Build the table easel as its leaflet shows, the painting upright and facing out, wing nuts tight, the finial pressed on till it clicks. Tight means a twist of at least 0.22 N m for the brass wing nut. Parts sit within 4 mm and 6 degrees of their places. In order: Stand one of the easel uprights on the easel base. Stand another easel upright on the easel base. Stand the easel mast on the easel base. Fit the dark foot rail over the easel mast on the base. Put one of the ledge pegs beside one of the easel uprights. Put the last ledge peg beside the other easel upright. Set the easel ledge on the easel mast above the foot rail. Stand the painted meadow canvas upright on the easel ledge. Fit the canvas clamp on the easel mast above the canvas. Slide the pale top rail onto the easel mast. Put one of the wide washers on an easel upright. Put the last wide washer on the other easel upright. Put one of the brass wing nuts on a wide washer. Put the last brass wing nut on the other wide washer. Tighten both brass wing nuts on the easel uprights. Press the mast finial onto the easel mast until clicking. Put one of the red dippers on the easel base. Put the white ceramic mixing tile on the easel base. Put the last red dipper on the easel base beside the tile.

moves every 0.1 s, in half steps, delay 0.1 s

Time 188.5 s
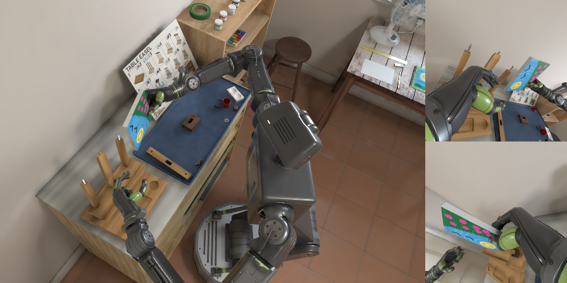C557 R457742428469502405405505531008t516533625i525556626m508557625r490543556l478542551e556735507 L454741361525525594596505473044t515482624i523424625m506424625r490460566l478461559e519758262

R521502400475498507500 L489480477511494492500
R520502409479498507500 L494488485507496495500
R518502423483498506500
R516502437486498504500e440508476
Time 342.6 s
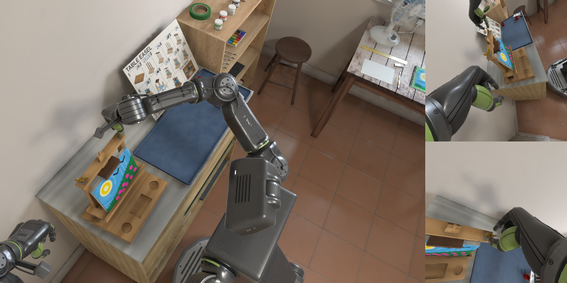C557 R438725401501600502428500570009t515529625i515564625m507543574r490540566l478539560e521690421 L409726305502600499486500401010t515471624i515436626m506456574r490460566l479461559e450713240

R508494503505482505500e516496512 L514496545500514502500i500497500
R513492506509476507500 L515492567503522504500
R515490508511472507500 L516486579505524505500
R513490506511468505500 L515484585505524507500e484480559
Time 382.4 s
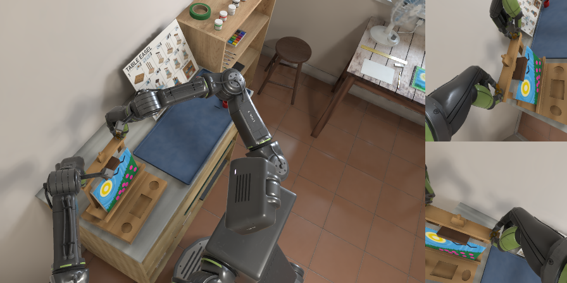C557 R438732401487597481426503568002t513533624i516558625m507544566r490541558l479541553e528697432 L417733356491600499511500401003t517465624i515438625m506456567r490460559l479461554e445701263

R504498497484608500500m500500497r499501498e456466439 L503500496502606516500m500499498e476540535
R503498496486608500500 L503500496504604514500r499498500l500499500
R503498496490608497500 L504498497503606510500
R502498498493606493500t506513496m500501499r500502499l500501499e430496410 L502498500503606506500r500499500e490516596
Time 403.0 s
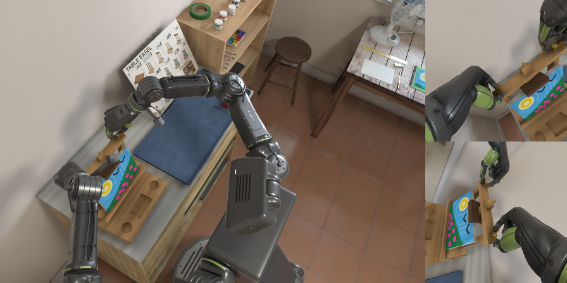C557 R438733400481598505415486450005t506532623i517562624m507544569r490540561l479539555e533709441 L417732357498599513568511427002t518465623i515439625m507457570r490460562l479461556e449696257

L506498501487598526500t498492498m500500497r500500497l500500498e451598514
R502496500m500500497r500501497l500501498 L506498497490600528500m500500497l500500498e461584525
L506500499493600527500m500500497r500499497l500499498
Rm500500497l500501498 L506500499495600527500t498491497i503516495m500500497l500499498
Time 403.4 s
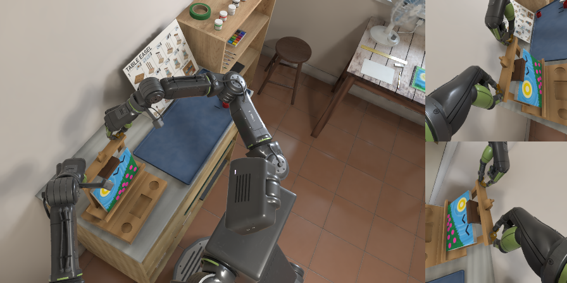C557 R438733400481598505414486451005t506532623i517562625m507544566r490540558l479540553e533709441 L417732356486599509500509400001t517464624i515439626m507456567r491460559l479461553e441713261

L506500497497602525500
Rm500501498r500501499l500501499 L506500497500590518500t496490497m500499498r499499499l500499499
L506500499501550510500
L506502497499516504500
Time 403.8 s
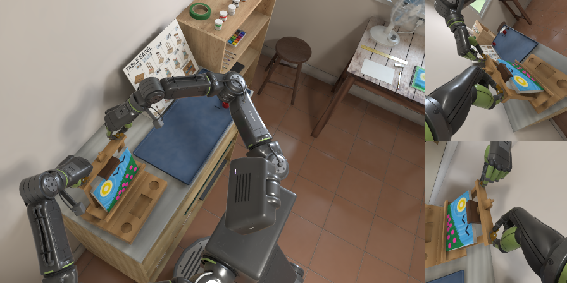C557 R438733400481598505414486451005t507533623i517562625m507545563r490541557l478541551e533709441 L417732357481596521437505422002t519466624i516441626m507456564r490459557l478459552e438717270

Rr499501499 L506502497t494488496r500498499l500499499
hold
hold
hold
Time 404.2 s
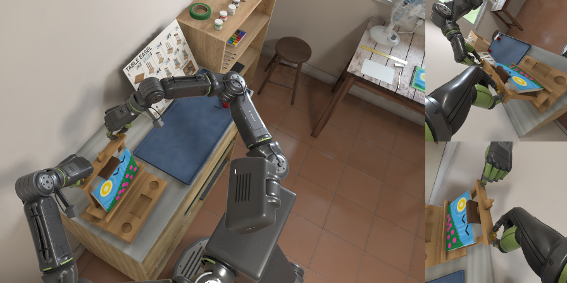C557 R438733400481598505414486451006t508533623i517562625m507545563r490542556l478541551e533709441 L417732357481596521435504424003t518466624i516442626m507455563r490457556l478458551e438717271

hold
hold
hold
hold
Lt494487496
hold
hold
hold
hold
hold
hold
hold
hold
Lt493487495i503515495
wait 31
R502498500496516499500 L501502496499530506500e497496527
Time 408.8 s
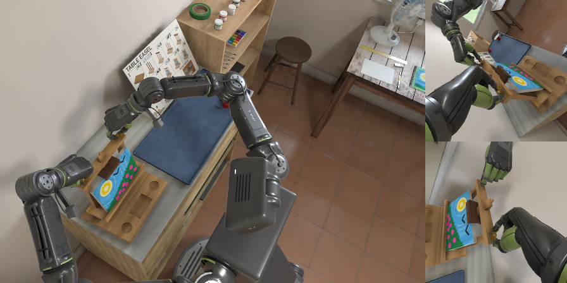C557 R438733400481598505414486451006t508533623i517562625m507545563r490542556l478541551e533709441 L417732357481596521435504424003t518466624i516441626m507455563r490457556l478458551e438717271

R502498502490532497500 L501502494499558508500
R502498502488536498500 L499502496497568508500
R500498502490536497500 L499502496495566509500
R500498502494524497500 L501504496497542506500t498487496i502513496
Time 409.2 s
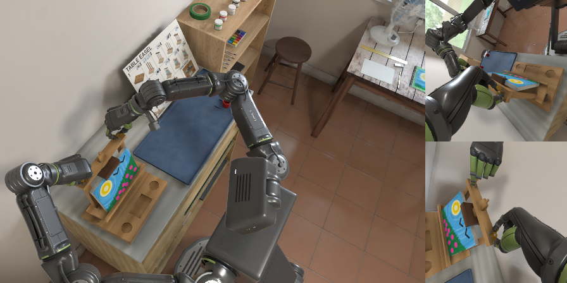C557 R438733400483599501405484473005t504533622i518562625m507545563r490542556l478541551e534707441 L417732357488595528408500460002t519466624i516443625m507455563r490457556l478458551e438716283

L501504496497516504500
hold
hold
hold
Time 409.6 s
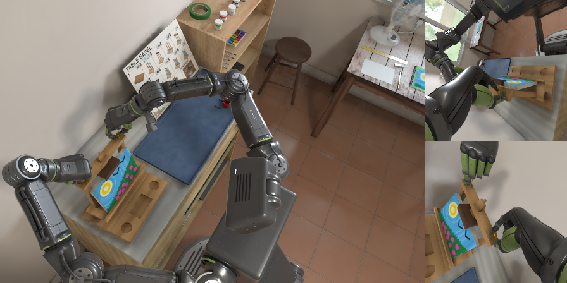C557 R438733400484599500404484476005t504533622i518562625m507545563r490542556l478541551e534707441 L417732357488595529406499466003t523466624i516442626m507455563r490457556l478458551e438716286

hold
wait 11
R502496502510482503500t512510499r500501500 L503504494500478500500t495491498i501509497e498500470
R502496502519460504500t512505500i499496498m500499503r500499502l500500501 L503502494502454498500t499498500i500502500
R502496498521450503500t509497501i498502500m500499506r500499506l501499503 L503502494501446496500t501501500i500498500
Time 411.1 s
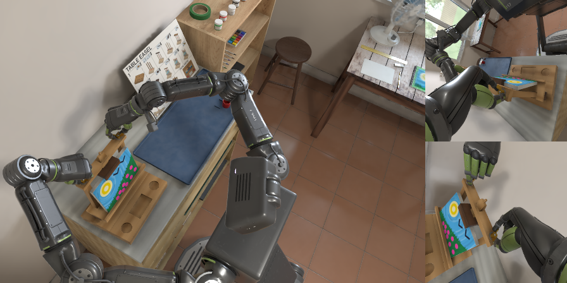C557 R438732400482598502408484465005t507533623i518562625m507545563r490542556l478541551e533709441 L417732357486595527411500455003t521467625i516442626m507455563r490457556l478458551e438716279

R504496497519448506500t507493502i498506501m500498508r500499505l500498505 L504502497501444494500t503503500i500496500
R506496497517446508500t506493501i498506501m499499508e484518498 L504502499501442494500t501507499i499492499m500500501r500501501l500500501
R506494497515448506500t504494501i498505501m500499504r500500502 L502494500499444494500t497508500i499491500m500500502r500502504l500502504
R504470497513454504500t503495500i499501500m500500502r500500502l501500502 L502470500499452492500t495508500i500494500m499501507r500501503l500501503
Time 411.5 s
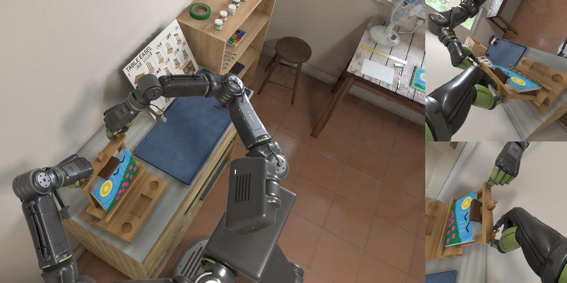C557 R438732400476597508430488430013t515527624i515568626m506543572r490541562l478539556e530713441 L417732357480596520437504422011t521471624i515435625m507455564r490457556l478458551e439716269

R504448499511464505500t500499500m500501501r500500502 L502446502501462494500t495502500i500498500m499501505r500502506l500501504e509464495
R504458499506480503500t499501500r500500502l501500502 L502458502502478498500r500501504l500500503
Rm500501501r500500502l500500502 L504482499t498498500i500501500m500500502r500500504l501502505
Lt499499500m500500502r500500502
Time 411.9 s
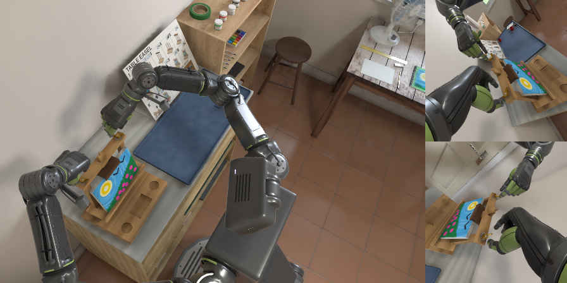C557 R438724400471596508448492415016t516525624i515568626m506543573r490541564l479539558e527711438 L417724357480597516457506410016t516475624i515431626m506457569r490459563l478460556e440712268

Rr500499501 Lm500500502r500500502
Lm500500502r500500502
Lm500500502r500500502
L504498499m500500502
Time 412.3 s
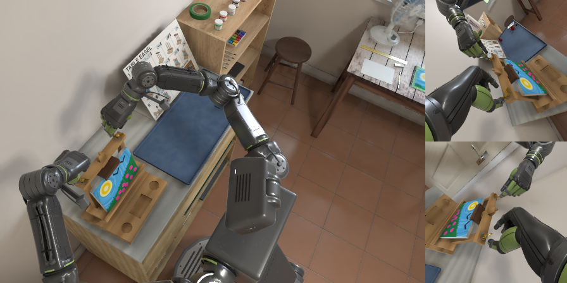C557 R438725400472596508447492415015t515526624i515568625m507543574r490540566l478539559e527711438 L417724357480597516457506410015t516474624i515432626m506457572r490459566l479461559e440712268

Lm500500502
L502502502494500497500
L501508504485500494500m500499501
L501508506485476490500
L501502504490436487500
